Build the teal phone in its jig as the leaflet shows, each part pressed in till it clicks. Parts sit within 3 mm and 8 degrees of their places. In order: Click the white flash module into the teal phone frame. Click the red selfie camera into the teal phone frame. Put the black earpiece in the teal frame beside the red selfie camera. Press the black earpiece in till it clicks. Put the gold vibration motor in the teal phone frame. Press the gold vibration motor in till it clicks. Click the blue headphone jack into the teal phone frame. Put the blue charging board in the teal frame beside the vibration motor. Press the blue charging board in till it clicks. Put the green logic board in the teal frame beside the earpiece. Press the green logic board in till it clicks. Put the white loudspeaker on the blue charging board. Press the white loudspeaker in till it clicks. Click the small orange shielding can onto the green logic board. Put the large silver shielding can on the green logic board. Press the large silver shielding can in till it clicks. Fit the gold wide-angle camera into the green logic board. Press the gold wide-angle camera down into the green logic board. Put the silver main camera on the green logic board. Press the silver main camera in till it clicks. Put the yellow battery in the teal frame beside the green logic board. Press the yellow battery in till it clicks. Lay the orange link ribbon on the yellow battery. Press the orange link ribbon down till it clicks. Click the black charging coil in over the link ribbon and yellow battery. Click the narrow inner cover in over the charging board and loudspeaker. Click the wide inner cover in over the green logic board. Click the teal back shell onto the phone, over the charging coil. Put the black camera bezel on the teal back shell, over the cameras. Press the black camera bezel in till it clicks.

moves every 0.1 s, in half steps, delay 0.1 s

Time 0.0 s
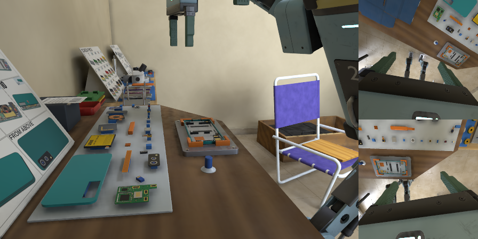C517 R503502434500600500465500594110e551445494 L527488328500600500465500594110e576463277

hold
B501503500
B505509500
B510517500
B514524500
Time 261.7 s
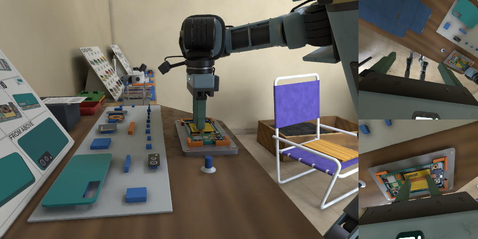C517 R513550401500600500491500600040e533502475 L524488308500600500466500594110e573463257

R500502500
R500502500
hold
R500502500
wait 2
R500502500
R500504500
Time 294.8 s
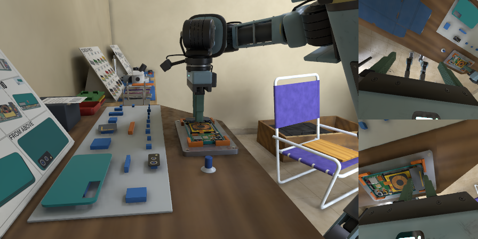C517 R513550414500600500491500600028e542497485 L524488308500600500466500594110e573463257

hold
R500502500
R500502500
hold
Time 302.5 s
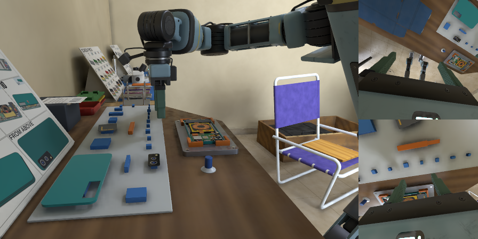C517 R486545411501600500484500599066e530499473 L524487308500600500466500594110e573463257

R417502493500494502500
R419502493500494502500e468492451
R421502493500494502500e467494445
R429506494500494502500e471498446
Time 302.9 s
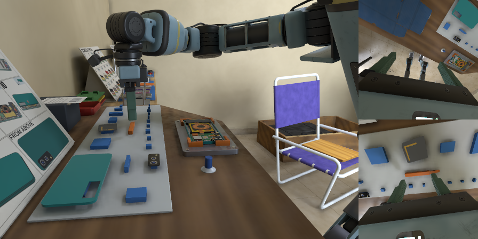C517 R470546410500600500480500598066e523500462 L524487308500600500466500594110e573463257

R441516493
R459520495500498502500
R478526498
R490522499
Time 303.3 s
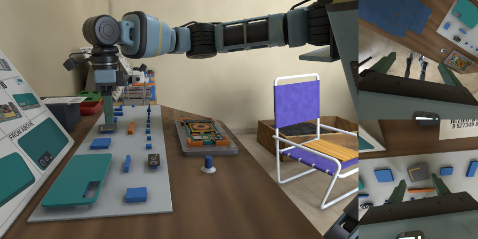C517 R455549408500600500476500597066e518500452 L524488308500600500466500594110e573463257

R498516498
R500508500
hold
hold
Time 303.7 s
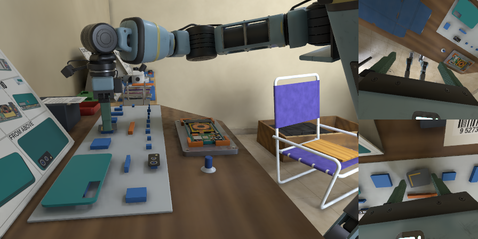C517 R453552408500600500476500597066e518501451 L524488308500600500466500594110e573463257

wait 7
R500502500500498500500
R500504500
R500504500
R500504500
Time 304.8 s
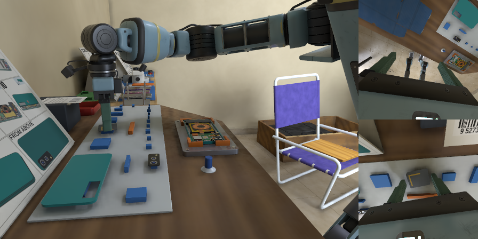C517 R453553408500600500475500597066e518501451 L524488308500600500466500594110e573463257

R498506500
hold
hold
hold
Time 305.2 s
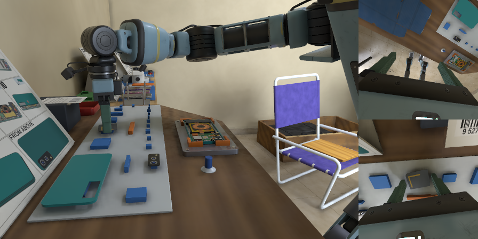C517 R453554408500600500475500597066e518502450 L524488308500600500466500594110e573463257

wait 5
R500500500500500500497
hold
R500500500500500500497
hold
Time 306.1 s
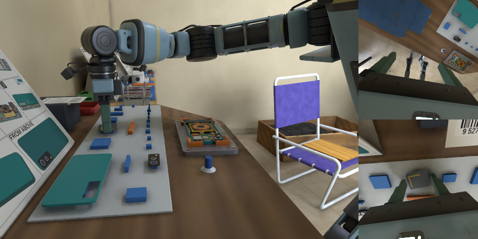C517 R453553408500600500475500597060e518502450 L524488308500600500466500594110e573463257

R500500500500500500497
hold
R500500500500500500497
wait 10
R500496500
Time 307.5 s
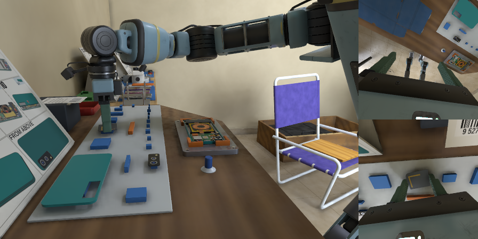C517 R453553408500600500475500597056e518502450 L524488308500600500466500594110e573463257

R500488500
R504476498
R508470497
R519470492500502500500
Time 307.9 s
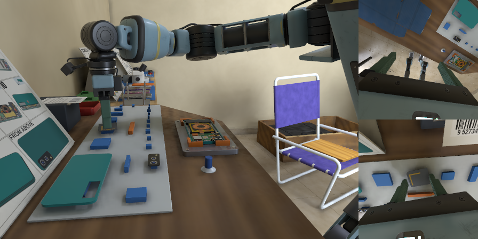C517 R454550408500600500475500597056e518501451 L524488308500600500466500594110e573463257

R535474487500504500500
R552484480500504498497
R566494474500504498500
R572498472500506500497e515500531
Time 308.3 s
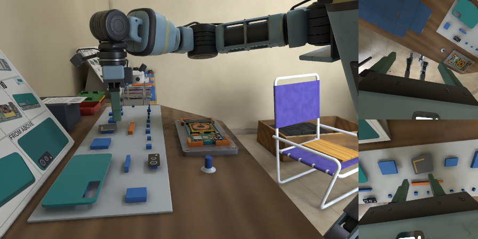C517 R463545404500600500477500597051e519500455 L524488308500600500466500594110e573463257

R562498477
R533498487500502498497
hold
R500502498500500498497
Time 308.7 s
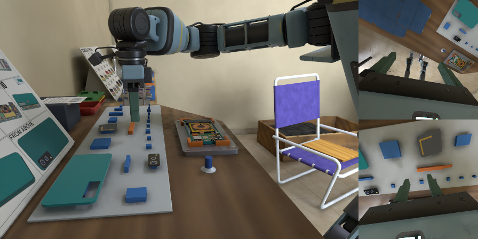C517 R473545400500600500480500598045e522500460 L524487308500600500466500594110e573463257

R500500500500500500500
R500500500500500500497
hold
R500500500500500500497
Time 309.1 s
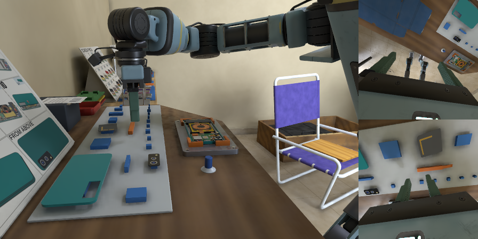C517 R473545400500600500480500598039e522500459 L524487308500600500466500594110e573463257

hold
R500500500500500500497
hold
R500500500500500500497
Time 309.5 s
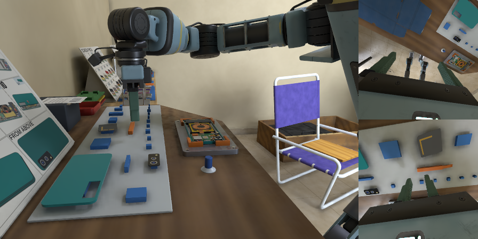C517 R473545400500600500480500598033e522500459 L524487308500600500466500594110e573463257

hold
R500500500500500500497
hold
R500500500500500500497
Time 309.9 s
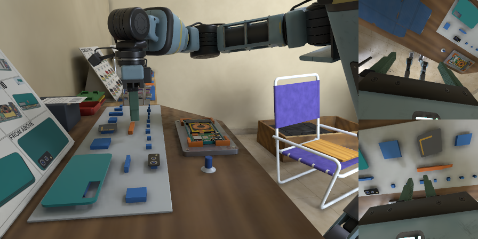C517 R473545400500600500480500598027e522500459 L524488308500600500466500594110e573463257

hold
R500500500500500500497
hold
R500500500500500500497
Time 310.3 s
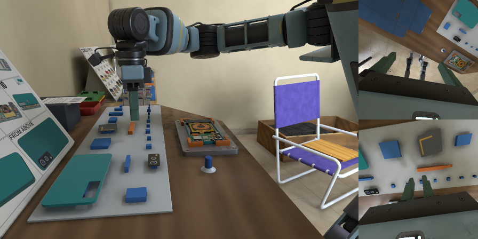C517 R473545400500600500480500598021e522500459 L524488308500600500466500594110e573463257

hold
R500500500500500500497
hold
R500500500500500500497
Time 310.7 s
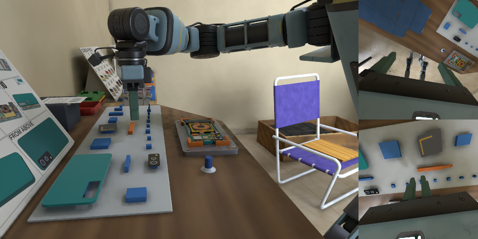C517 R473545400500600500480500598015e522500459 L524488308500600500466500594110e573463257

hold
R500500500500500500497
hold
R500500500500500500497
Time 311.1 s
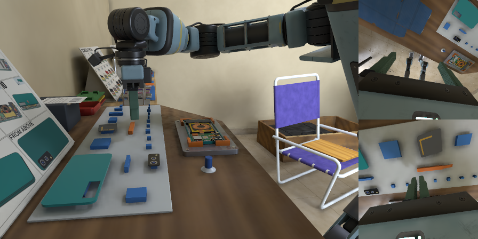C517 R473545400500600500480500598008e522500459 L524488308500600500466500594110e573463257

hold
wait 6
R498500500500500500540
R492500503500500500540
R486502505500498500540
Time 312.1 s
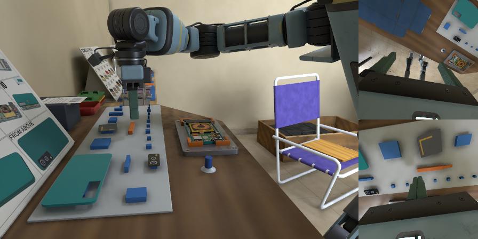C517 R473545401500600500480500598008e522500459 L524488308500600500466500594110e573463257

R481504508500498500540
R473506510500498500537
R467506513
R461506515500498500500
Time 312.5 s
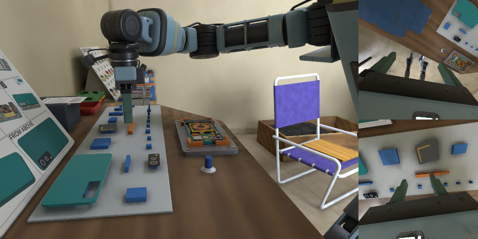C517 R468546402500600500479500598065e521500458 L524488308500600500466500594110e573463257

R459506517500496502500
R459506517
R459506515500498500500
R465510513500498500500
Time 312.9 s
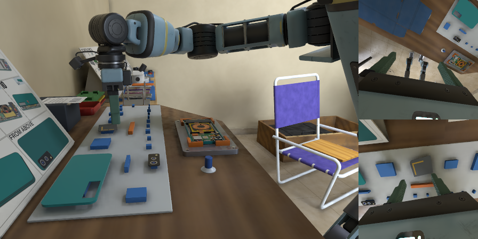C517 R459547406500600500477500597066e519500455 L524487308500600500466500594110e573463257

R471514512500498502500
R483516507
R492516503
R498514500500500500500
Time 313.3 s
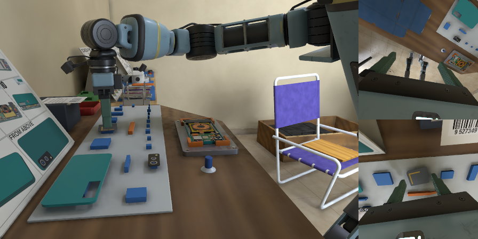C517 R453550408500600500476500597066e518501451 L524488308500600500466500594110e573463257

R500510500
hold
hold
R500500500
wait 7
R500502500
hold
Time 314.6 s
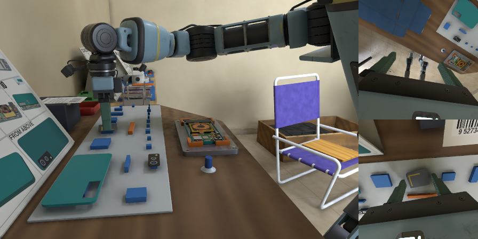C517 R453552408500600500476500597066e518501451 L524488308500600500466500594110e573463257

R500504498
R500506498
R500506500
R500506500
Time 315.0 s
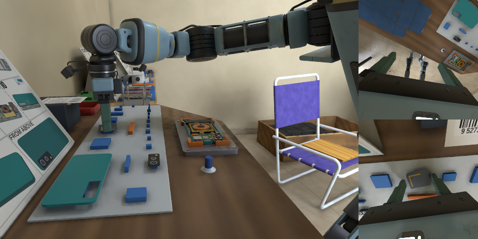C517 R453553408500600500476500597066e518502450 L524488308500600500466500594110e573463257

R500504500
R500502500500498500500
hold
hold
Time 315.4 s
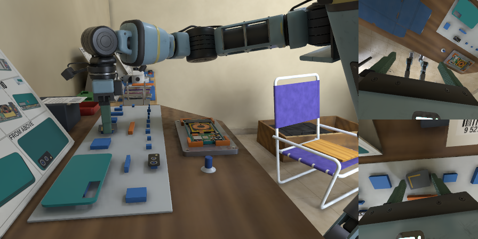C517 R453554408500600500475500597066e518502450 L524488308500600500466500594110e573463257

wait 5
R500500500500500500495
hold
R500500500500500500495
hold
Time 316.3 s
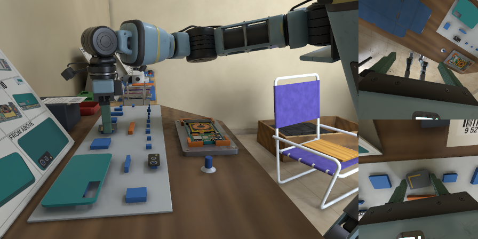C517 R453554408500600500475500597061e518502450 L524488308500600500466500594110e573463257

R500500500500500500495
hold
hold
hold
R500500500500500500495
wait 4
R500494500
R500488500
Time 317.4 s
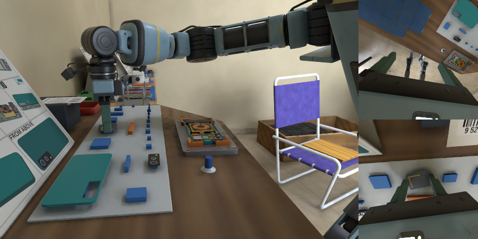C517 R453554408500600500475500597055e518502450 L524488308500600500466500594110e573463257

R502480498
R508474497
R521472492500502500500
R537474487500504500500
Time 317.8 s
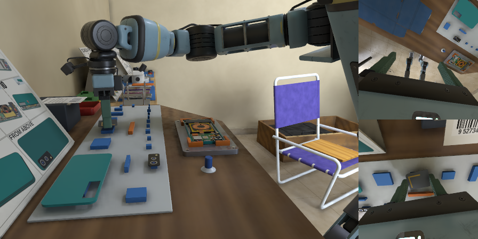C517 R454550408500600500475500597055e518501451 L524488308500600500466500594110e573463257

R554484479500504498500e512494529
R566492474500504498500e512496529
R570496472500506498500
R574498472500506498500
